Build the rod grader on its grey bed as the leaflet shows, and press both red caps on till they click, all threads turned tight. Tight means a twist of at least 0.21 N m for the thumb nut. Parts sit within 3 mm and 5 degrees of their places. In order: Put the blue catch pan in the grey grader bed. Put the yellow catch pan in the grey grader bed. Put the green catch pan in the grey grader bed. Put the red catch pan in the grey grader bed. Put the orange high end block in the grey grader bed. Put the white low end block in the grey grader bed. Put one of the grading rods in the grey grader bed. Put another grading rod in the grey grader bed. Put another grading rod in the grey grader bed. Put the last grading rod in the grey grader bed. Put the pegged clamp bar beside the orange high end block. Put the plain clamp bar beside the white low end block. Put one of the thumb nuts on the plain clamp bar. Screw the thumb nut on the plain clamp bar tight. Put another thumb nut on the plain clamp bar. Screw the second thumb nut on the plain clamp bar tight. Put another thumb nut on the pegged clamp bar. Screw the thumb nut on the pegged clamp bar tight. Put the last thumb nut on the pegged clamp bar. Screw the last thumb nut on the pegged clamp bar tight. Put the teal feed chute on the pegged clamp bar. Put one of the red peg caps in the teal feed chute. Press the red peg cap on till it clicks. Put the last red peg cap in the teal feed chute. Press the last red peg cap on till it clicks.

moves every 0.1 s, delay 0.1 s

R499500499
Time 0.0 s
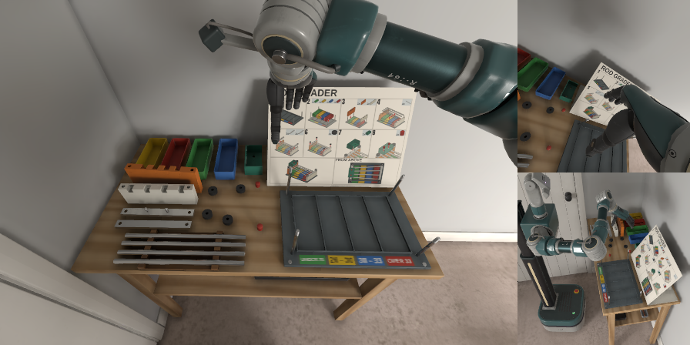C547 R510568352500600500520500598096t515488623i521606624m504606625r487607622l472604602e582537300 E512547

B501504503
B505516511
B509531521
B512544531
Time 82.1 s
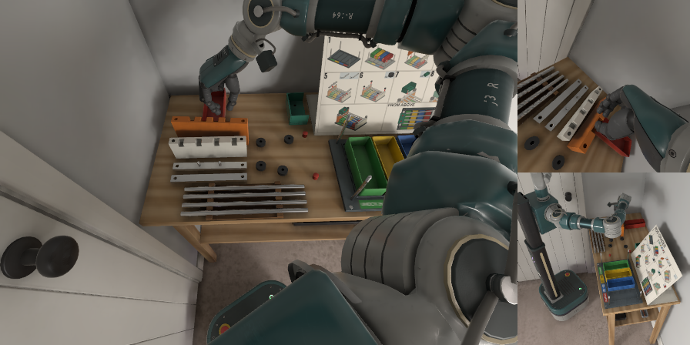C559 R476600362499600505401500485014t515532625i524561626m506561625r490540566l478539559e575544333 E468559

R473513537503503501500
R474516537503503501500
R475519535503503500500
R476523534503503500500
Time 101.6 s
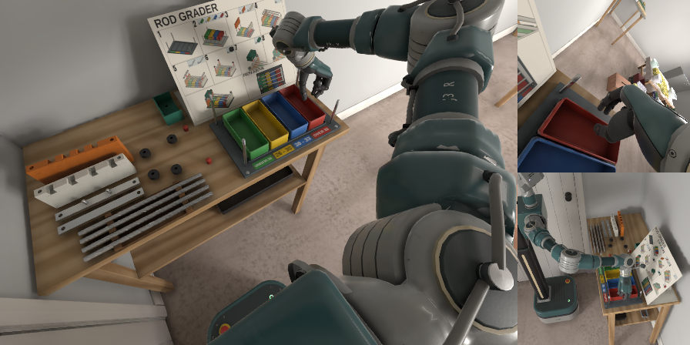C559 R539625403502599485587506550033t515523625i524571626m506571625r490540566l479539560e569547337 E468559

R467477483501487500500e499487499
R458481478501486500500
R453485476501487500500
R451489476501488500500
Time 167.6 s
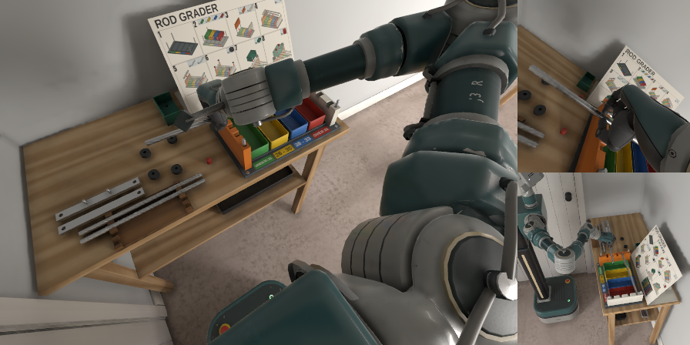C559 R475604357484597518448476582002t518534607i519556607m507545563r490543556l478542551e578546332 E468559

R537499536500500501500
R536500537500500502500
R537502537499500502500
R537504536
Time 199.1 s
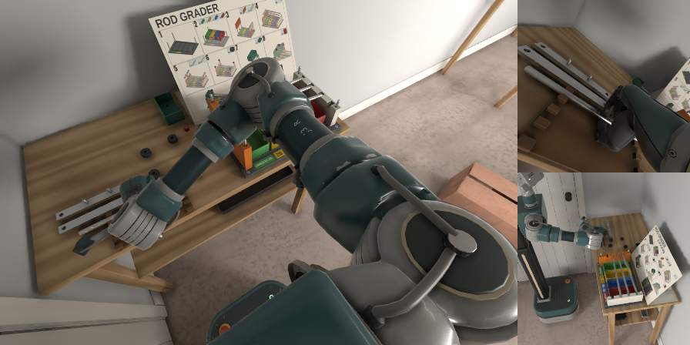C559 R423643316487597519448477582008t516531606i518564607m507543574r490540566l479540559e502574338 E468559

Rt502500500
R500506500t501502500i500498500
Rt501504501i500495501
hold
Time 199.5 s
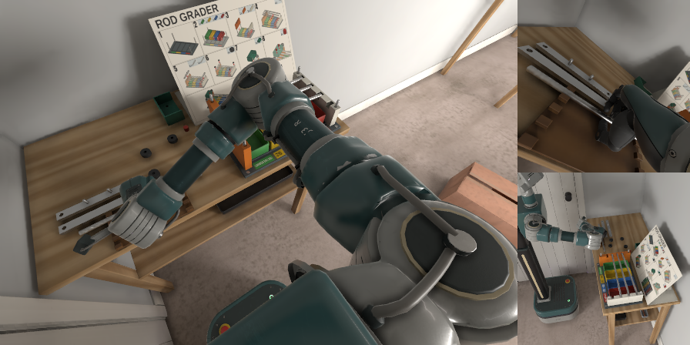C559 R423643316487598518448478582006t516532606i518562608m507543574r490540566l479540559e502574338 E468559

Ri501495500
Ri501494499
Ri500499499
Rt501499499i500499499
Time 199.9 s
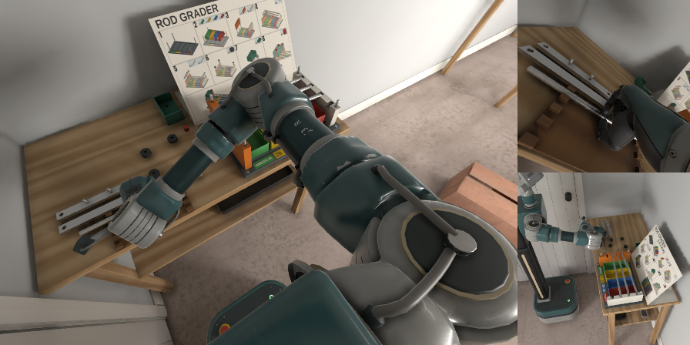C559 R423643316487598518448478582001t516534606i519557608m507543574r490540566l479540559e502574338 E468559

Rt502502498i501497498m500500498r500501499l500500499
Rt502505498i501494497m500500497r500500497l500500497
Rt502506498i501493497m500500497l501500497
Rt502507497i501492496m500500497r500500497
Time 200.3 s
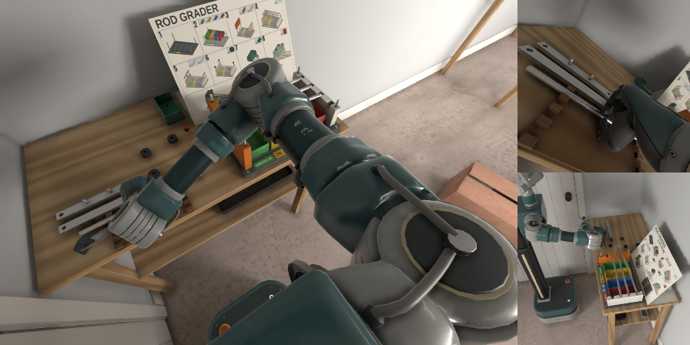C559 R423643316487598518448478582001t517534606i519557607m507543572r490540564l478540558e502574338 E468559

Rm500500497r500500497l501501498
Rm500500497r500500497l500500498
Rm500500497r500500497l500500498
Rm500500497r500500497l500500498
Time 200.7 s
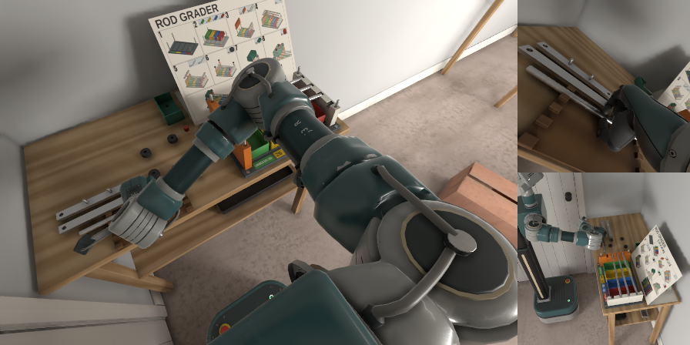C559 R423643317487598518448478582000t517535606i519557608m507543569r490540561l479540555e502574338 E468559

R500504500
R500501500t501506498i501493497m500500497r500501498l500501498
R500496500t501505498i501494497m500500497l500501498
R501488500m500501498r499501498
R502480500i501495497m500501498l500501499
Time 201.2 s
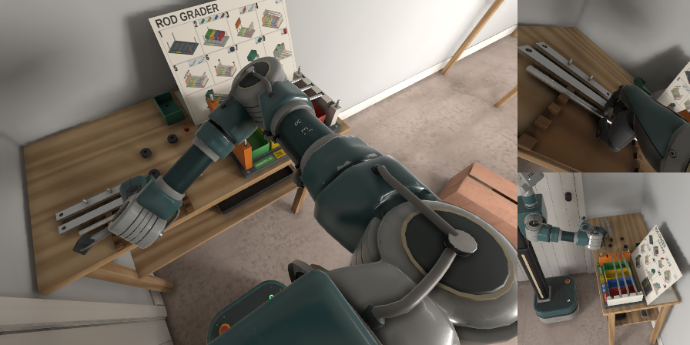C559 R424641316487597518448478582001t517534606i519556608m507544564r490541557l478541552e503572338 E468559

R506473501t501504498r499501499l500501499
R511468504m500501499r500502499
R519464509
R527463514
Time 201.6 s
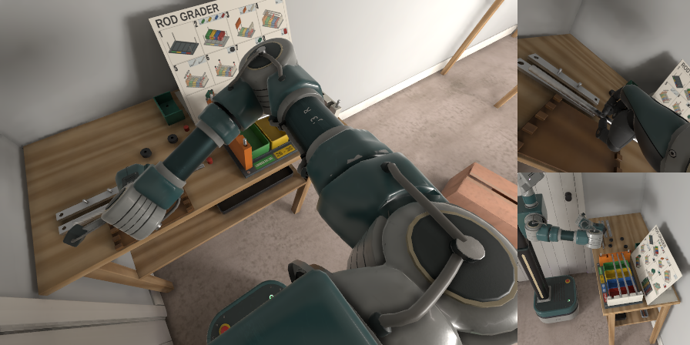C559 R427630318487597519448477582001t517534606i519556608m507545563r490542556l478542551e506567340 E468559

R532464518t500504498
R535467519
R538470520
R539473521500501500500
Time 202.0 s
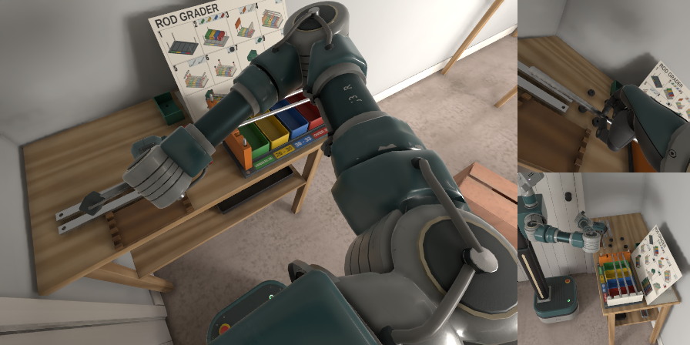C559 R444614328487597519448477582001t517534606i519556608m507545562r490543556l478542551e529553345 E468559

R540478523
R541483525500501500500
R543489527499501501500
R544494527499502502500i501496498m500500501
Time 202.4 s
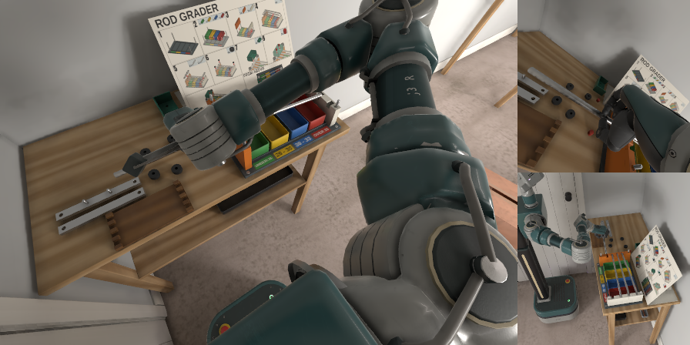C559 R462606339486597519450477583001t517534606i519556608m507545562r490543556l478542551e556549342 E468559

R544497526
R544498526499501501500
R544499526499501501500
R545500526
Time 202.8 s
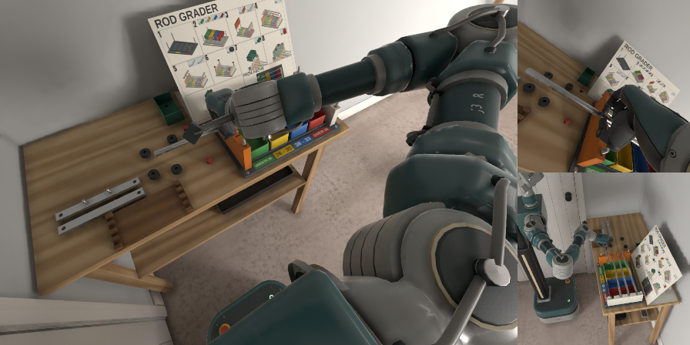C559 R479606350485597518451477584001t517534606i519556608m507545563r490543556l478542551e577551333 E468559

R545501525500501500500
R545501525500501501500
R545501525
R545503524500501501500
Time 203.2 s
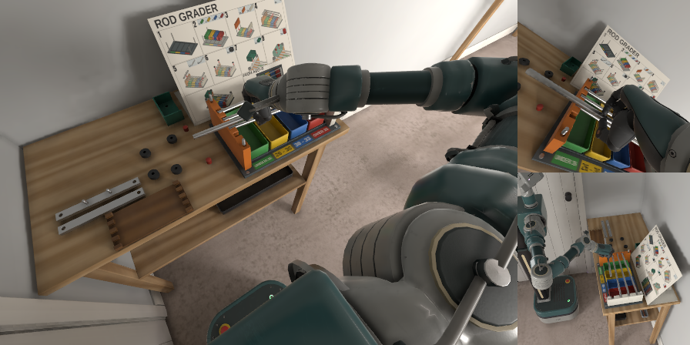C559 R501607363484597517452477585001t517534606i519556608m507545563r490543556l478542551e600555312 E468559

R540505522
R534507519499501501500
R525509514499502501500
R517510508499502501500
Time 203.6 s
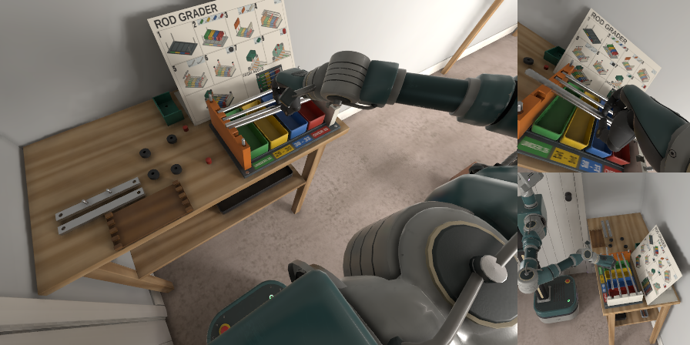C559 R515609371483597516454478586001t517534606i519556608m507545563r490543556l478542551e606557303 E468559

R509510503e502504494
R502507500
R499503499
hold
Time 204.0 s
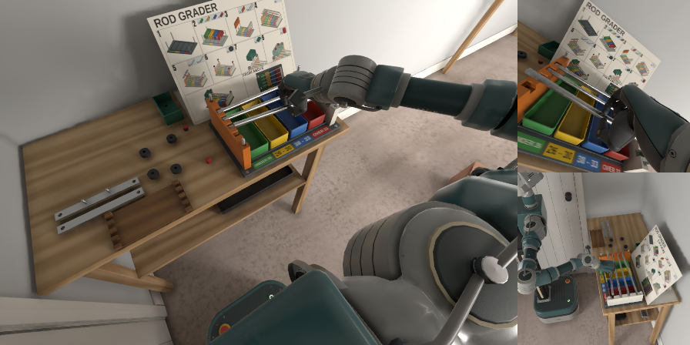C559 R518613373483597516455478587001t517534606i519556608m507545563r490543556l478542551e607557300 E468559

hold
hold
hold
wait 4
R500501499500500501500
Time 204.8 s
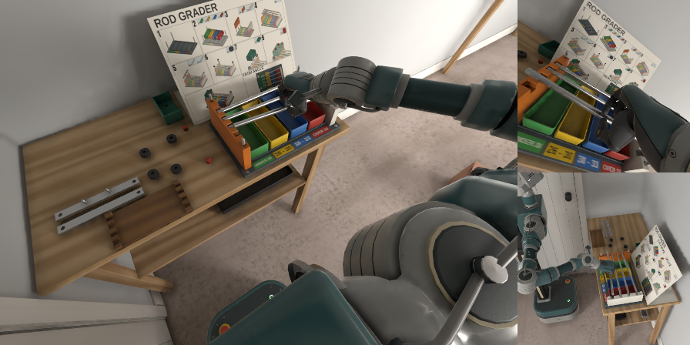C559 R518613373483597516455478587001t517534606i519556608m507545563r490543556l478542551e607557300 E468559

R501504500
R502507500499499501500
R501510499499499502500
R500513499500499501500
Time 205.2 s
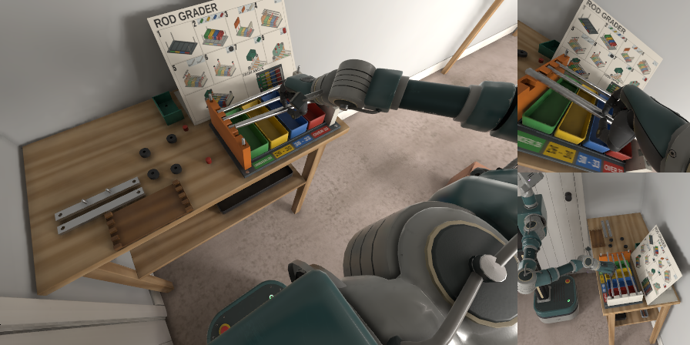C559 R519616373480597515455478586001t517534606i519556608m507545563r490543556l478542551e607557300 E468559

R500513499501500499500
R499509499
R499506498501500499500
R497503497
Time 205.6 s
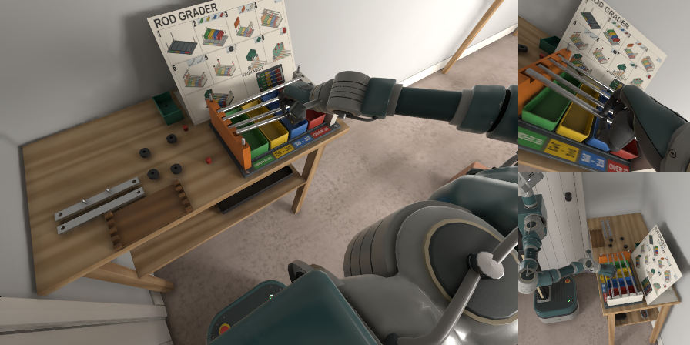C559 R519621373481597515455478586001t517534606i519556608m507545563r490543556l478542551e607557301 E468559

R495501496
hold
R498499498
hold
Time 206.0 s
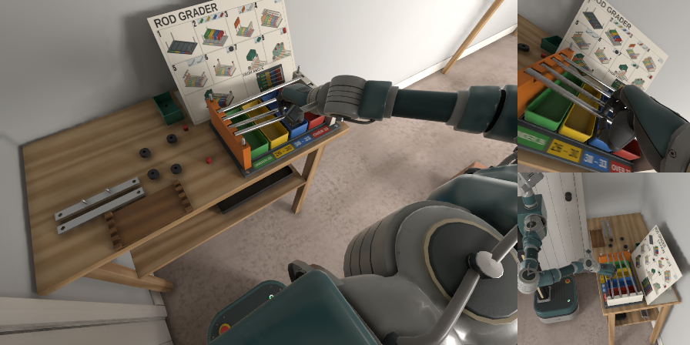C559 R517621373482597516454477586001t517534606i519556608m507545563r490543556l478542551e606557303 E468559

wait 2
R500501498
R500503498499500501500
R500504498499500502500
R500504499499500502500
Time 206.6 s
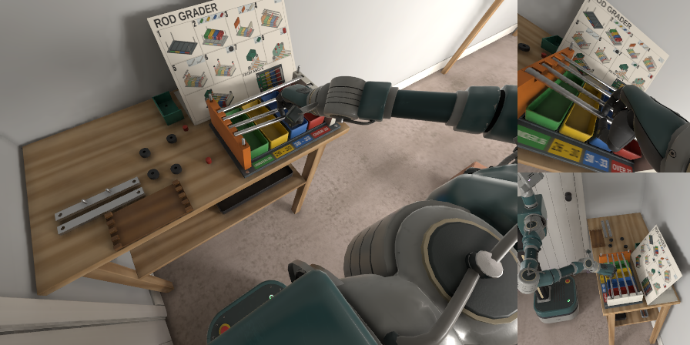C559 R517622372481597515455478586001t517534606i519556608m507545563r490543556l478542551e606557303 E468559

R500503499
R500502499499500501500
R500501499500500501500
hold
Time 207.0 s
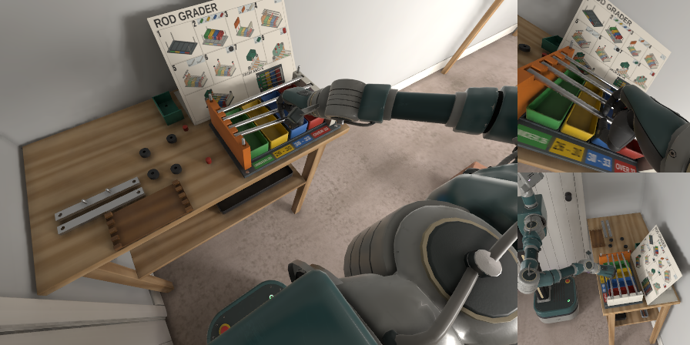C559 R518624373479597514455478587001t517534606i519556608m507545563r490543556l478542551e606557303 E468559

hold
Rt499503498i500497498
Rt500501499i500499499
Rt500499500i500501500
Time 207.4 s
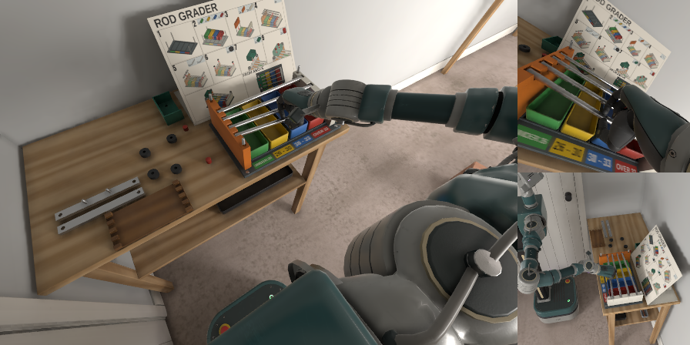C559 R518624373478597514455477586001t517534606i518557608m507545563r490543556l478542551e606557303 E468559

Rt500498500i500501500
Rt500497501i500502500
Rt500497500i500503500
Rt500496500i499506500m500500502r500499501l500499501
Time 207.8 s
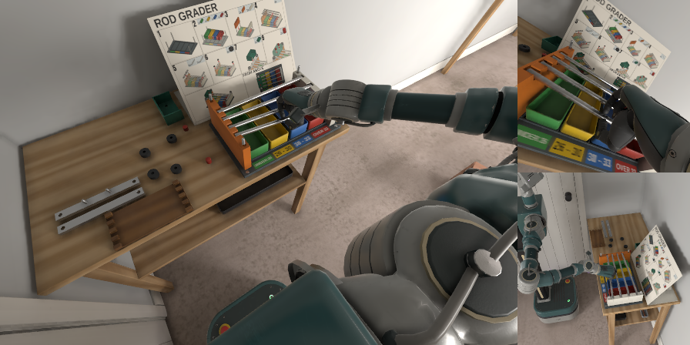C559 R518624373478597514455477586005t517532606i519559608m507545563r490543556l478542551e606557303 E468559

Rm500499505r500497503
Rt501500500m500500506r500498506l501498505
Rm499500506r500499504l500499503
Rm499500505r500500503l501498506
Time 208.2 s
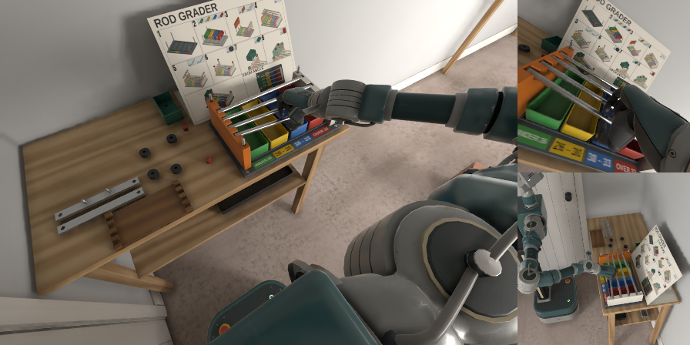C559 R518624373478597514455477586010t517530606i518564608m507544569r490540560l478540554e606557303 E468559

Rm500499504r500500502
Rm500500502l501499504
Rm500500502r500500502
Rr500500502
Rr500500502
R499494499r500500502
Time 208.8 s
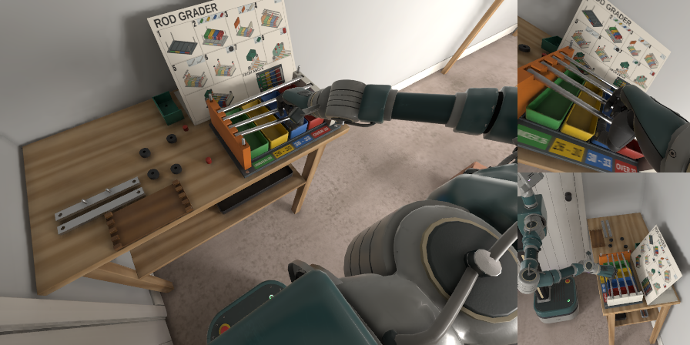C559 R518624373478597514455477586008t518531606i518564608m506544574r490540564l479539559e606557303 E468559

R500487497
R504479491
R508473486
R507471488e510505478
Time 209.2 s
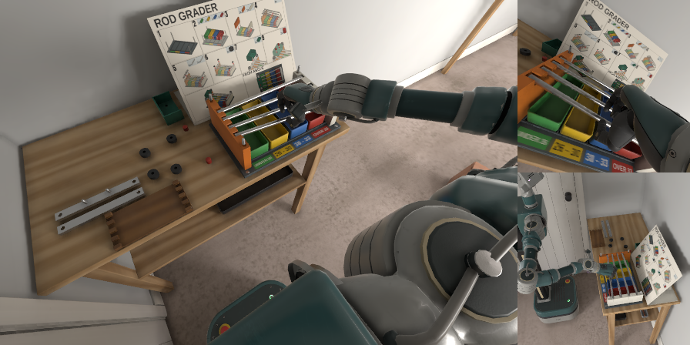C559 R518619371478597514455477586008t518531606i518564608m506544574r490540566l479539559e608557300 E468559

R502474494
R495487505
R491503512
R492511510
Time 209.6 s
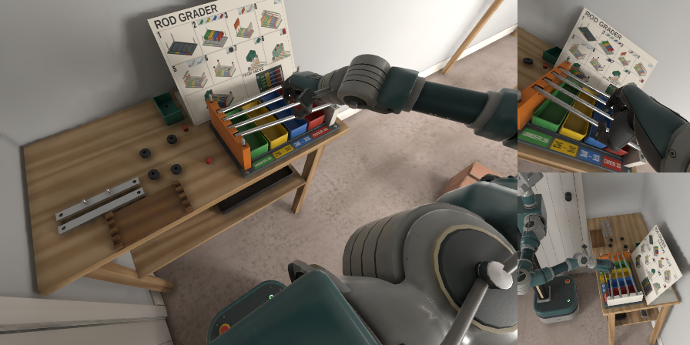C559 R520610370478597514455477586008t518531606i518564608m506544574r490540566l479539559e610559296 E468559

R496512503
R499507499
hold
hold
